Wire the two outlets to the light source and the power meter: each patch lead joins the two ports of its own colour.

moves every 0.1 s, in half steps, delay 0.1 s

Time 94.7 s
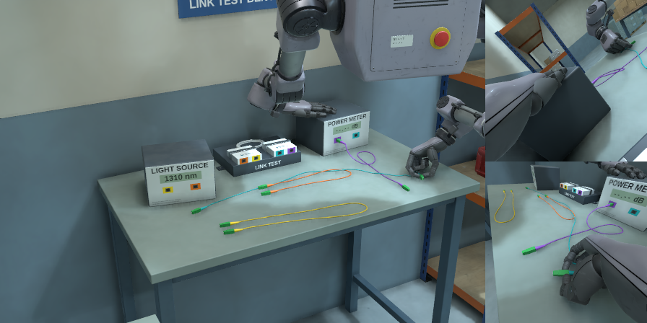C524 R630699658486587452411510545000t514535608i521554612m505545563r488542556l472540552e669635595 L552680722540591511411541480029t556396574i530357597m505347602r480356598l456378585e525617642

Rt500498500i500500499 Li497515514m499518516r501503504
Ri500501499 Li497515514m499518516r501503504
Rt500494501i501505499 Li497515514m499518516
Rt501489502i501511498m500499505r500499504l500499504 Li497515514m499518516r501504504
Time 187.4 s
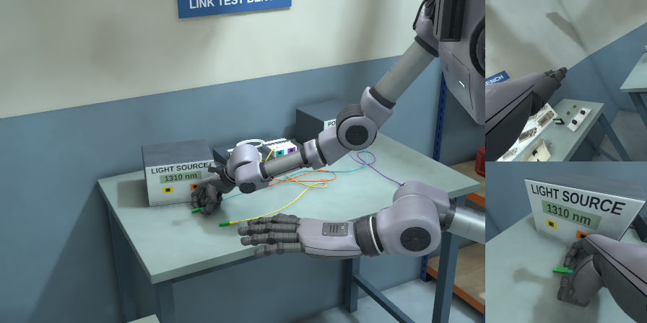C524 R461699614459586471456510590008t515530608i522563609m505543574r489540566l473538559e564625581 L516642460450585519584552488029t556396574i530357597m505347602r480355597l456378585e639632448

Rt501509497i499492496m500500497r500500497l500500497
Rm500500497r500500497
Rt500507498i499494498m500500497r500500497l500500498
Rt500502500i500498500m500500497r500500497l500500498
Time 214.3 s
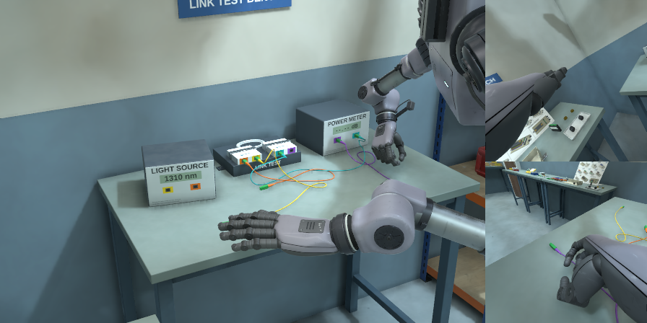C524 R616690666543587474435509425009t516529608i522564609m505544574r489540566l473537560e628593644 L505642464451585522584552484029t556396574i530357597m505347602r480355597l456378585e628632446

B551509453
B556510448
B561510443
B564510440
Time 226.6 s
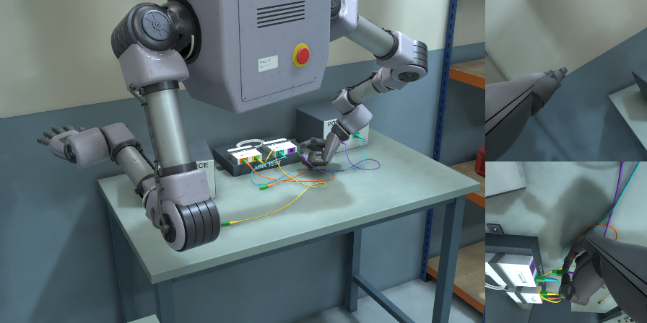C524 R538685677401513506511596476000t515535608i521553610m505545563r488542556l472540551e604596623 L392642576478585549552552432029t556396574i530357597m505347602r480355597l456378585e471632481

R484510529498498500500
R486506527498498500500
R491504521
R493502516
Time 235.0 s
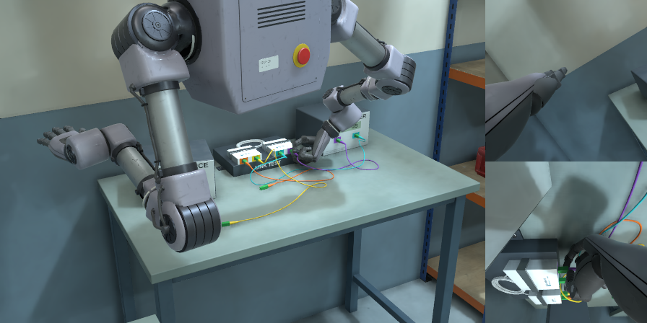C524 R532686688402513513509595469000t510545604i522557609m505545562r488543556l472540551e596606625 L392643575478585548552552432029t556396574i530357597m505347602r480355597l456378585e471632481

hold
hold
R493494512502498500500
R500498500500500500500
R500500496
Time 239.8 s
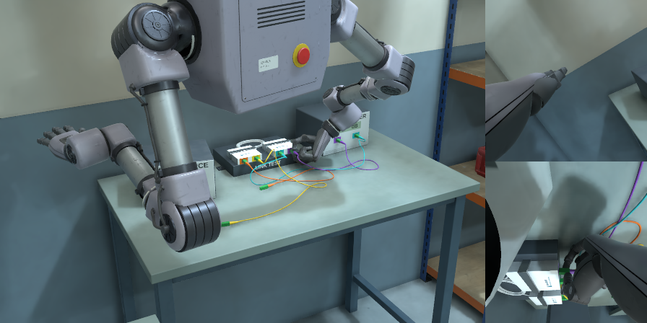C524 R532686688402514513509594468000t513538606i522556610m505544563r488542557l472539551e596606625 L392642575478585548552552432029t556396574i530357597m505347602r480355597l456378585e471632481

Ri498474479r500501499
R491494515
hold
R493496516
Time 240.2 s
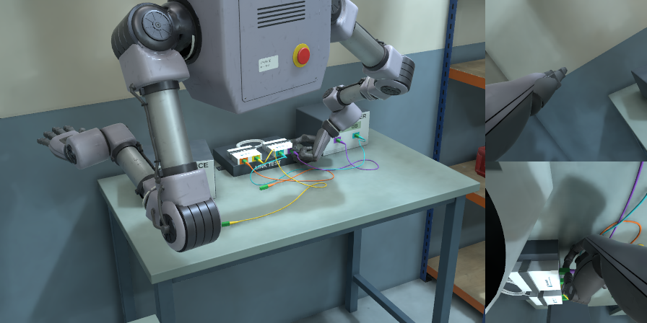C524 R532686689402514513509594468000t513539606i522556611m505545563r488543556l472540550e596606626 L392642575478585548552552432029t556396574i530357597m505347602r480355597l456378585e471632481

R493498518
hold
R493496518
hold
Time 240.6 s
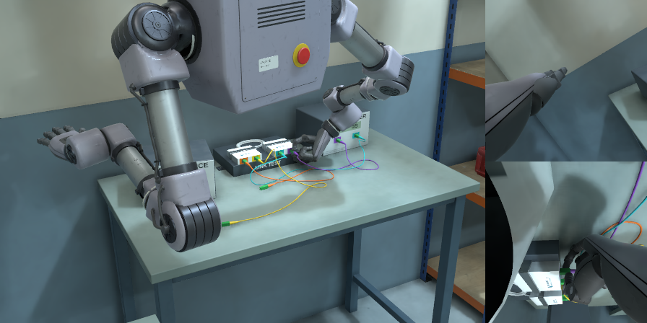C524 R532686689402514513509594468000t511539606i522556611m505545563r488543556l472540550e595606626 L392643575478585548552552432029t556396574i530357597m505347602r480355597l456378585e471632481

R491496517
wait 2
R496498508
R500498500500500500500
R500500496
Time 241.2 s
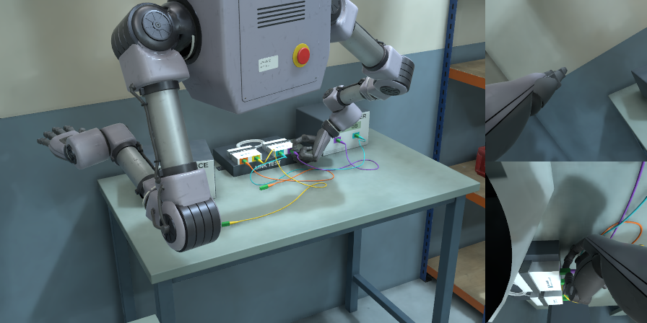C524 R532686689402514513509594468000t511539606i522556611m505545563r488543556l472540550e595606626 L392642576478585549552552432029t556396574i530357597m505347602r480355597l456378585e471632481

R500500494t508523485i498473477
Rt508522487i498474479
R500500496t507523486i498474478
Rt508524484i498473476
hold
Ri498473476
R500500498t506517489i498479483m500500502r500499502l500499502
R500498500t504504497i499494493m500499507r500499505l500499504
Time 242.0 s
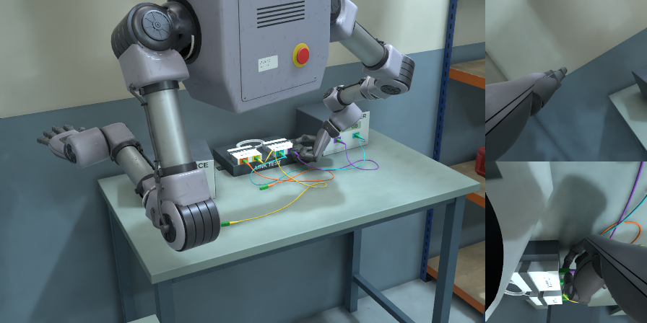C524 R532686689402514513509594468000t512539607i522556611m505545563r488543556l472540550e596606625 L392642576478585549552552432029t556396574i530357597m505347602r480355597l456378585e471632481

R500496502t503493502i500505498m500500508r500497507l501497506
Rt503491502i501506499m500500506r500498507l501498506
R510494501t502491502i500506500m500500505r500499505l500499505
R518496495502498498500t500496500i500504499r500500504
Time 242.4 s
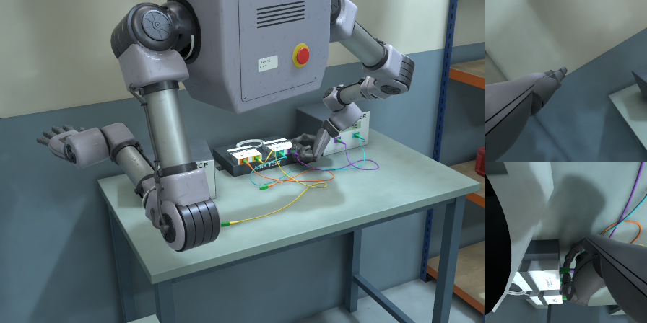C524 R532686689402514513509594468003t515534608i522560610m505544571r489540563l473537557e596605626 L392642576478585549552552432029t556396574i530357597m505347602r480355597l456378585e471632481

R533492484504494494500i500501500r500500502
R546488473511488489500
R548478467523474479500t500499500
R536472464532464472500
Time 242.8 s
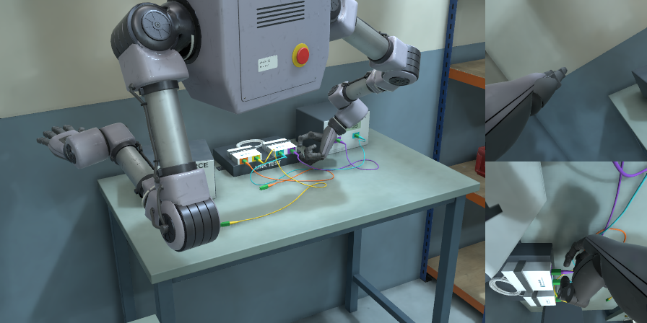C524 R539684686402518509515595472008t515530608i522563610m505544574r489540566l473537559e601598626 L392642576478585549552552432029t556396574i530357597m505347602r480355597l456378585e471632481

R516474461536460470500i500501500
R500480460540458472500
R490486467533466480500
R486490475527474486500
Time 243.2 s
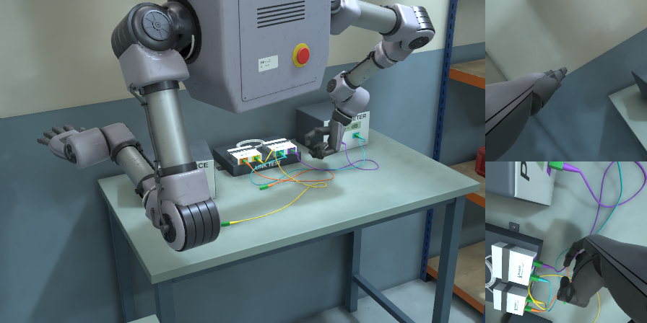C524 R544680677408539489538592506009t515529608i522564610m505544574r489540566l473537559e607575634 L392642576478585549552552432029t556396574i530357597m505347602r480355597l456378585e471632481

R489494481521482489500
R491498487514486493500
R493498492512488495500
R493498490512490495500e504500494
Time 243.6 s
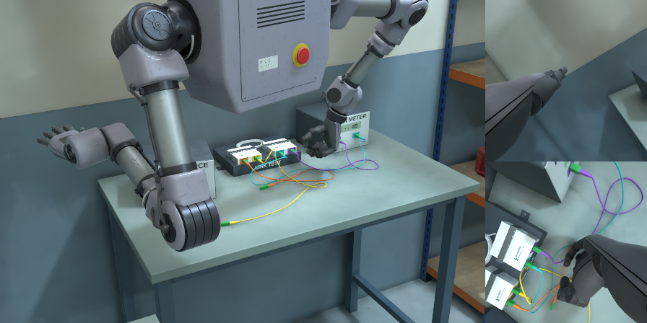C524 R542679672415549482544586527009t515529608i522564610m505544574r489540566l473537559e605565641 L392642576478585549552552432029t556396574i530357597m505347602r480355597l456378585e471632481

R491496485518484493500e516512475
R487496481527478490500e533534446
R482496475535472486500
R476498472543468483500
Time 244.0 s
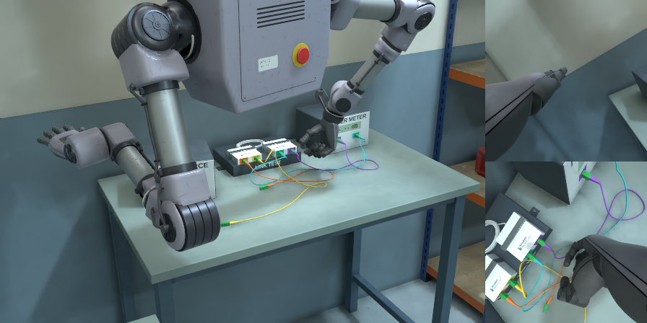C524 R540678668421557479544578544009t515529608i522564610m505544574r489540566l473537559e608568635 L392642576478585549552552432029t556396574i530357597m505347602r480355597l456378585e471632481

R470498472549466481500
R466502474549466481500
R461508480549468483500
R459512485545472485500
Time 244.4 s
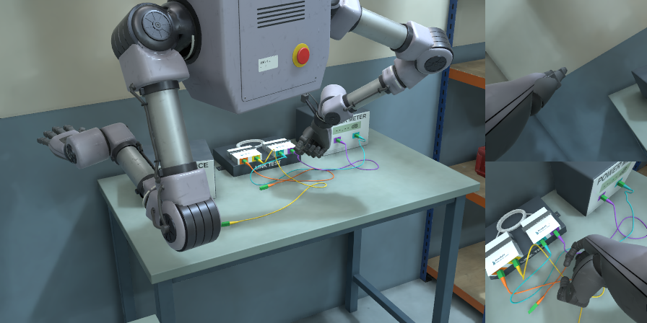C524 R534679663435574483538551577009t515529608i522564610m505544574r489540566l473537559e613591607 L392642576478585549552552432029t556396574i530357597m505347602r480355597l456378585e471632481

R458516491543476485500
R460520500537478484500
R466520502529484488500
R476516505520490493500
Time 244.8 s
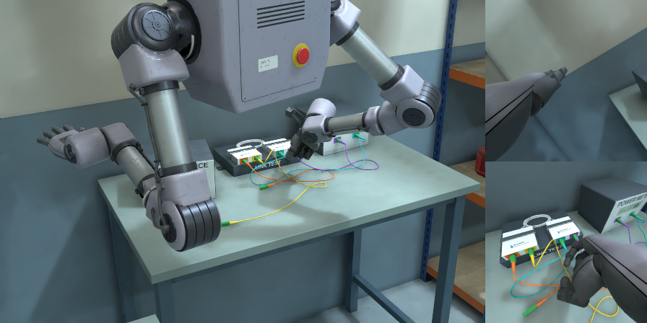C524 R526682662447585497525519595009t515529608i522564610m505544574r489540566l473537559e598615581 L392642576478585548552552432029t556396574i530357597m505347602r480355597l456378585e471632481

R488508503510496497500
hold
hold
hold
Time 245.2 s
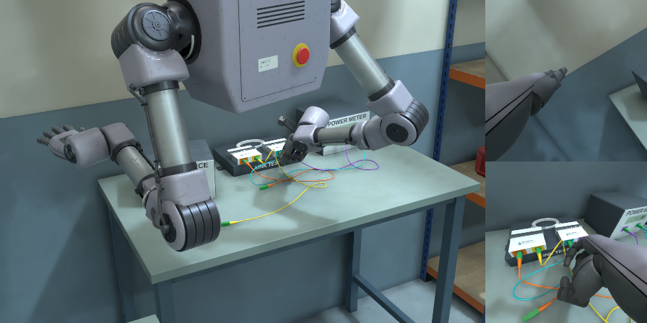C524 R522684663450587503521509597009t515529608i522564610m505544574r489540566l473537559e591621575 L392642576478585549552552432029t556396574i530357597m505347602r480355597l456378585e471632481

hold
B499500501
B495505504
B488513509
B479523516
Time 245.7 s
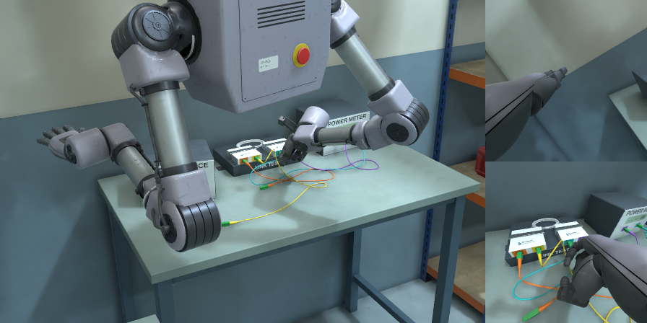C524 R522684662450587502521509597009t515529608i522564610m505544574r489540566l473537559e591621573 L392642574478584549552553433029t556396574i530357597m505347602r480355597l456378585e472632477

B472531522
B465537527
B460542530
B457545532
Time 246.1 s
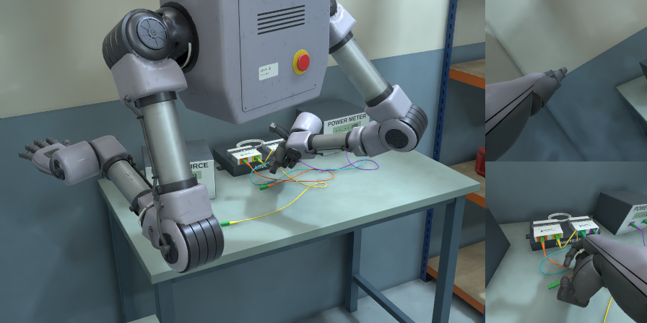C524 R513684646450587499515509598009t515529608i522564610m505544574r489540566l473537559e587621563 L388642551475585547556552436029t556396574i530357597m505347602r480355597l456378585e474632461

B456547534
B458545533
B460542531
B464537527
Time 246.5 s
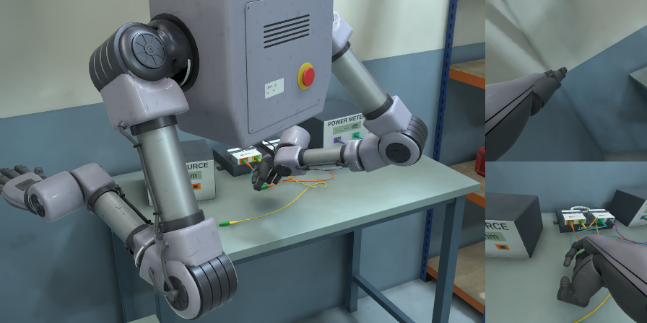C524 R500684618450587494505510599009t515529608i522564610m505544574r489540566l473537559e583621544 L386642511470585544562552442029t556396574i530357597m505347602r480355597l456378585e480632431

B469532523
B478524518
B486516512
B494507505
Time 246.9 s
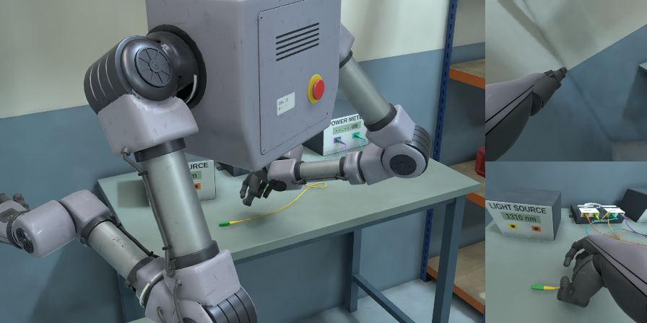C524 R493685598451587491498510600009t515529608i522564610m505544574r489540566l473537559e581621530 L387642483467585542566552447029t556396574i530357597m505347602r480355597l456378585e487632410

hold
hold
hold
hold
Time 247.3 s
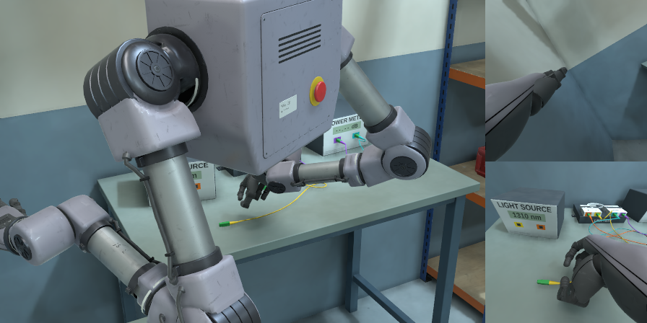C524 R492684596451587490497509600009t515529608i522564610m505544574r489540566l473537559e580621529 L387642480467584542567552447029t556396574i530357597m505347602r480355597l456378585e487632407

hold
hold
R488512497
R476524493
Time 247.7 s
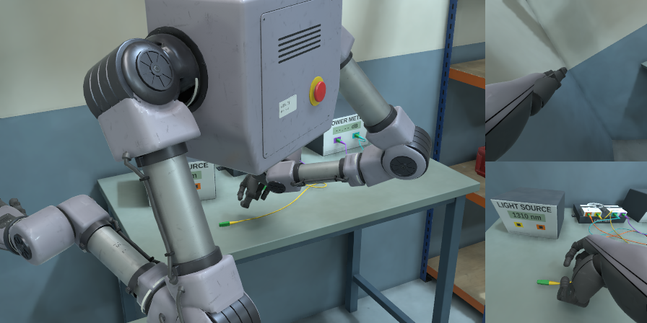C524 R492684596451587490497509599009t515529608i522564610m505544574r489540566l473537559e581621529 L387642480467585542567552447029t556396574i530357597m505347602r480355597l456378585e487632408

R467534488500502500500
R467540488500502500500
R469540490
R474538492
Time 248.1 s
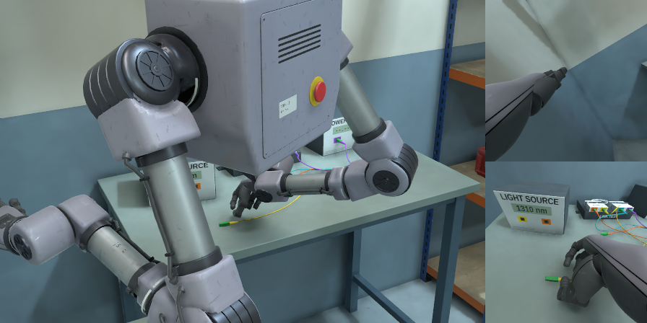C524 R486691594451587491498509600009t515529608i522564610m505544574r489540566l473537559e570628522 L387642480466585542567552447029t556396574i530357597m505347602r480355597l456378585e487632408

R484532495
R494524498
R500516500
R502510500500502500500
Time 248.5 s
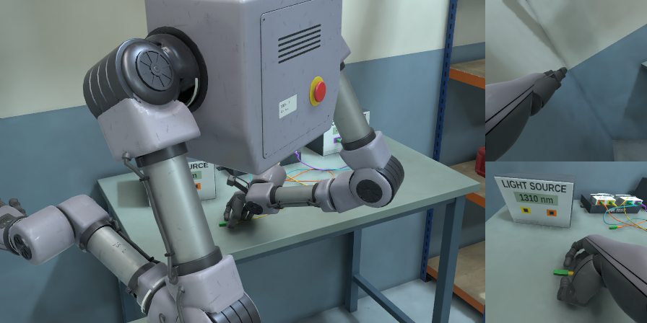C524 R482698593451587491497509600009t515529608i522564610m505544574r489540566l473537559e564631519 L387642480466585542567552447029t556396574i530357597m505347602r480355597l456378585e487632408

hold
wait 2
Rt500502501i500498500
Rt500505500i500495500
hold
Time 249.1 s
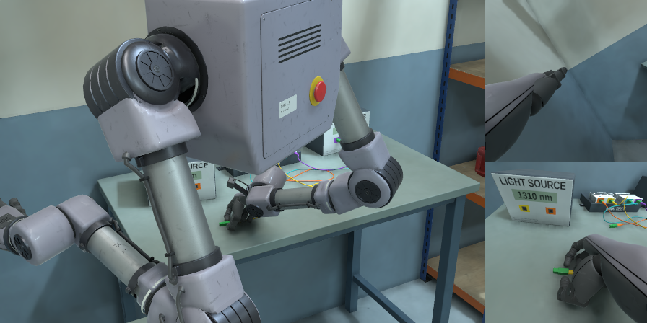C524 R482699593451586491498509600009t516529608i522563610m505544574r489540566l473537559e563631519 L387642480467585542567552447029t556396574i530357597m505347602r480355597l456378585e487632407

R500500500i500495500
Ri499495500
Rt500502501i500495500
Rt500503501i500495500
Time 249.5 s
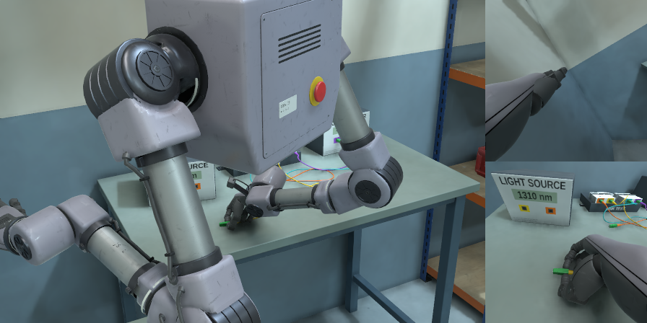C524 R483699593451587491498509600001t516534608i522557610m505544574r489540566l473537559e563631519 L387642480467585542567552447029t556396574i530357597m505347602r480355597l456378585e487632407

Rt499500500i500498499
Rt500505497i499494496m500500498r500500498l500500499
Rt501509496i499490494m500500497r500500497l500500497
R500500500t501507497i500492496m500500497r500500497
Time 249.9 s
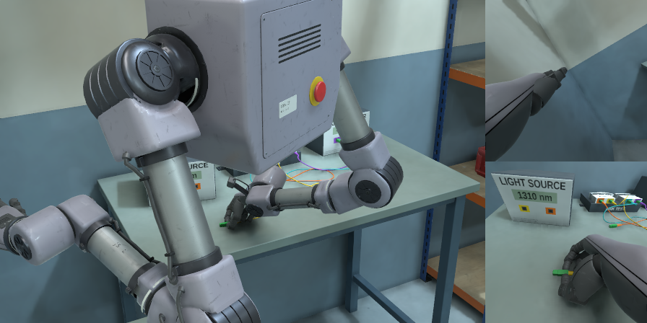C524 R483699593451587491498509600000t516535608i521554610m505544574r489540566l473537559e563631519 L387642480467585542567552447029t556396574i530357597m505347602r480355597l456378585e487632407

R500492500t501504499i500495498m500500497r500500497l500500497
R500482500m500500497r500500497l500500498
R500468500m500500497r500500497l500500498
R500458500m500500497r500500497l500500498
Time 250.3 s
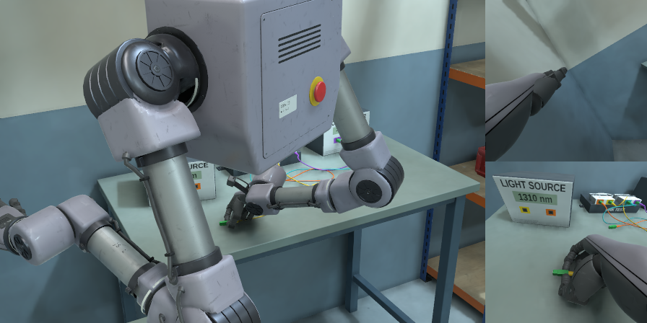C524 R482697593451586491498509600000t516535608i521554610m505544569r489540562l473537555e564631519 L387642480467585542567552447029t556396574i530357597m505347602r480355597l456378585e487632407

R500452500
R500456500m500500497r500501498l500501498
R500474500
hold
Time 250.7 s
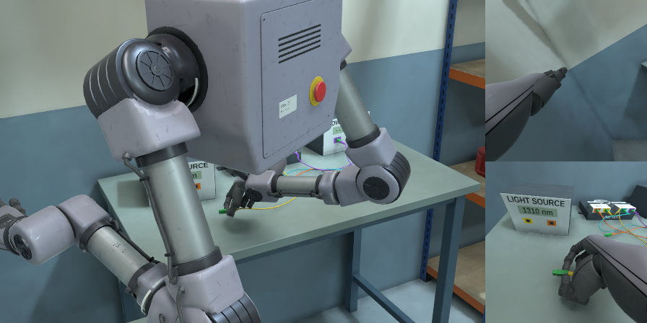C524 R483688593451587491499509600000t516535608i521554610m505544566r489540559l473538553e567629519 L387642480467585542567552447029t556396574i530357597m505347602r480355597l456378585e487632407

Rm500501499r500501499l500501499
hold
R500498500
hold
R492500503494504504500
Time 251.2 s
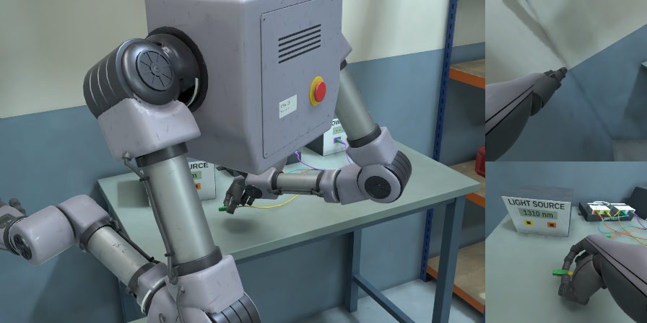C524 R483687593451587491498509600000t516535608i521554610m505545564r488542557l472539552e568629519 L387642480467585542567552447029t556396574i530357597m505347602r480355597l456378585e487632407

R478500507483514509500
R465498508473524514500
R459498508465532520500
R459498510461534522500
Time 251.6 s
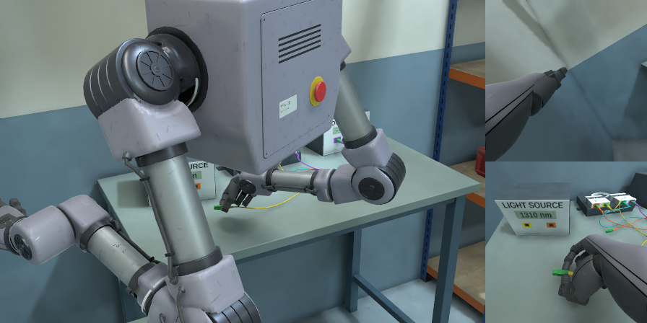C524 R478687594444582487507521598000t516535608i521554610m505545564r488542557l472539552e564631522 L387642480466585542567552447029t556396574i530357597m505347602r480355597l456378585e487632408

R463498510458536523500
R465498508456538523500t501505498i500495497r500501499l500501500
R468498506459536521500
R467498508458536523500
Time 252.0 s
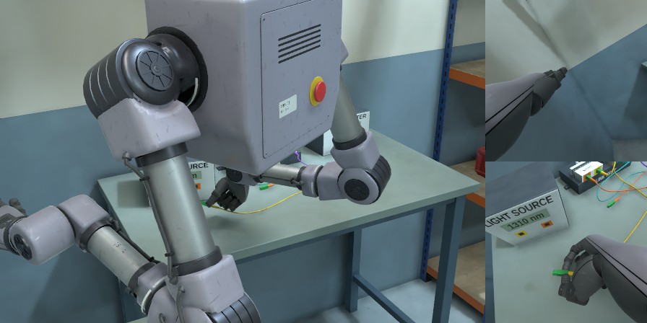C524 R469686595426565481526552581000t516535608i521554610m505545564r488542557l472539552e559634528 L387642480466585542567552447029t556396574i530357597m505347602r480355597l456378585e487632408

R469500508456538523500
R472500506459536521500t501506498i500494497
R470498506458538523500t501505498
R467498508458538523500
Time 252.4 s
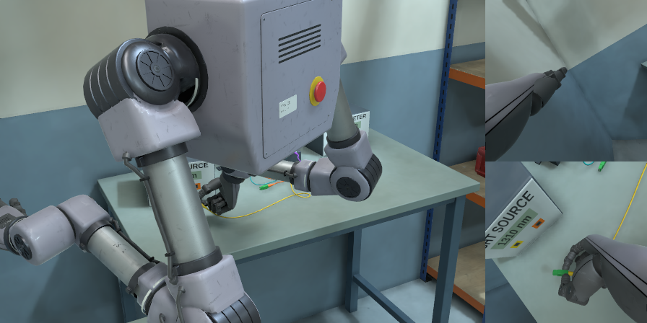C524 R462685597412546486533579551000t516535608i521554610m505545564r488543556l472540552e555635534 L387642480467585542567552447029t556396574i530357597m505347602r480355597l456378585e487632408

R467500510458536523500
R467500510458536523500
R467500510458536523500
R463500514459536521500
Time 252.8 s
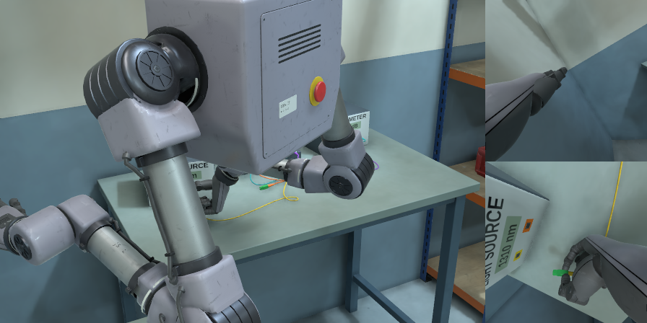C524 R454684600404526502526595514000t516535608i521554610m505545564r488543556l472540552e552636538 L387642480466585542567552447029t556396574i530357597m505347602r480355597l456378585e487632408

R461500518461534522500
R459502519465530520500
R463504522473524514500
R471506522483514509500
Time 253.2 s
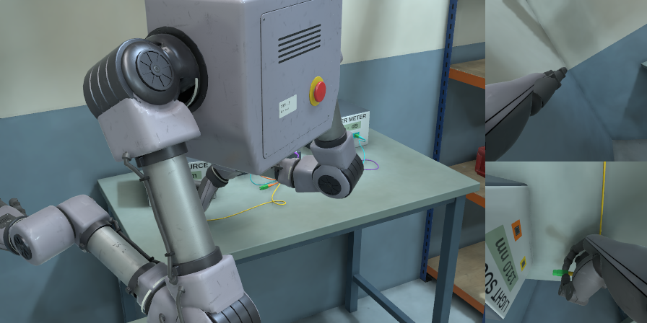C524 R445684604403514521510598480000t516535608i521554610m505545564r488543556l472540552e546637541 L387642480466585542567552447029t556396574i530357597m505347602r480355597l456378585e487632408

R483506521
R493506516
hold
hold
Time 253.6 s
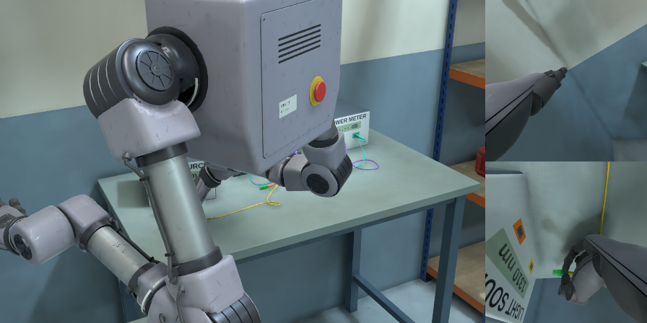C524 R441685608404512526504596473000t516535608i521554610m505545564r488543556l472540552e541638544 L387642480466585542567552447029t556396574i530357597m505347602r480355597l456378585e487632408

R500500500
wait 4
R498500502
hold
R500500500
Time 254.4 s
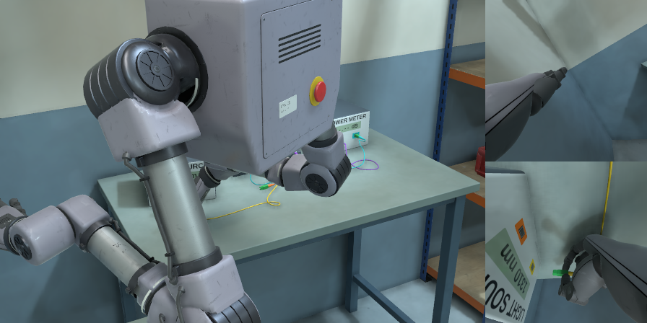C524 R441685609404512526504596473000t516535608i521554610m505545564r488543556l472540552e541638544 L387642480467585542567552447029t556396574i530357597m505347602r480355597l456378585e487632407

hold
hold
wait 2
B501500499
R498500498 B501500497
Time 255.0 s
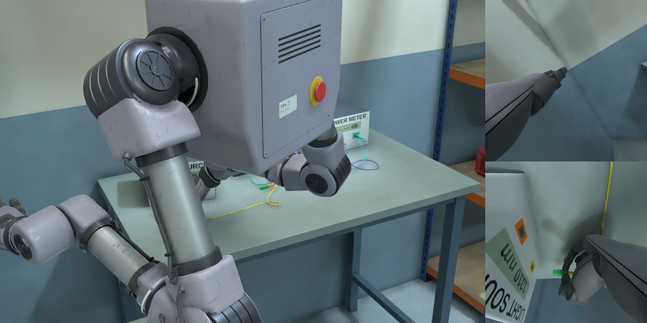C524 R441685609404512526504596473000t516535608i521554610m505545564r488543556l472540552e541638544 L387642480467585542567552447029t556396574i530357597m505347602r480355597l456378585e487632407

R496500498 B502501496
R494500496500498500500 B502502495
R492500494 B503502493
R495500492500496500500 B504502492
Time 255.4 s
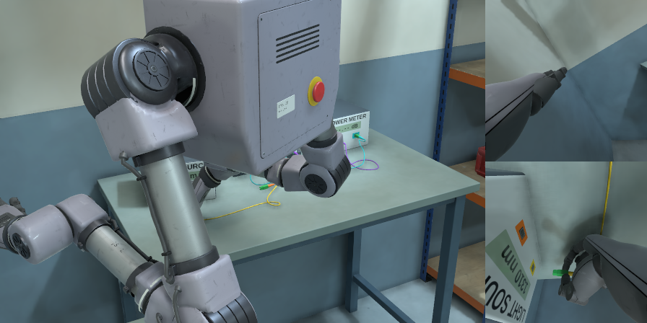C524 R441685609404512527504596473000t516535608i521554610m505545564r488543556l472540552e540638544 L386642482467585542566552447029t556396574i530357597m505347602r480355597l456378585e486632408

R495500492500496500500 B505502490
R491498491500496500500 B505503489
R489500489500496500500 B505503488
R489500489500494500500 B505504487
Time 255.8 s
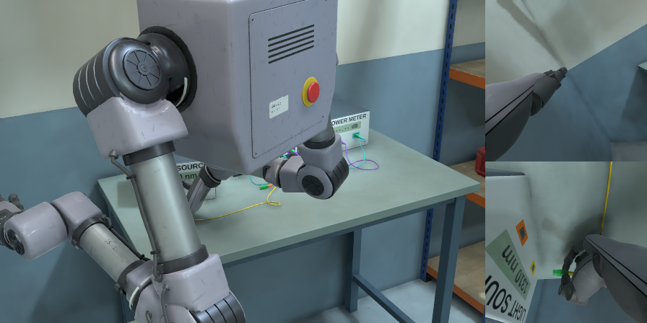C524 R441685609404512527504596473000t516535608i521554610m505545564r488543556l472540552e539638542 L384642485468585543565552445029t556396574i530357597m505347602r480355597l456378585e482632409

R491500489500494500500 B506504485
R489500487500494500500 B507504484
R487500485500494500500 B508504483
R485498485500492500500 B508505482
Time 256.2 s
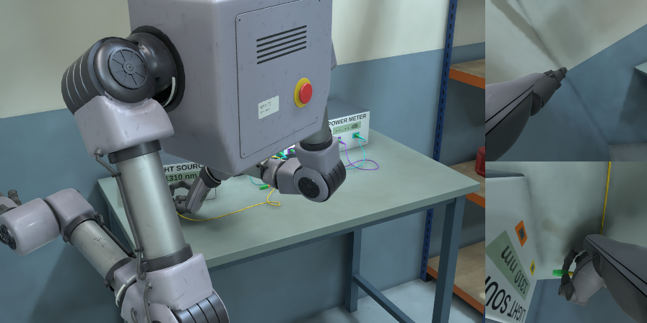C524 R441685609404512527504596473000t516535608i521554610m505545564r488543556l472540552e537639540 L382642490470585544562552442029t556396574i530357597m505347602r480355597l456378585e476632410

R485500485500492500500 B508505481
R485500485500492500500 B509505480
R485500483500492500500 B509506479
R483500483500492500500 B509506479
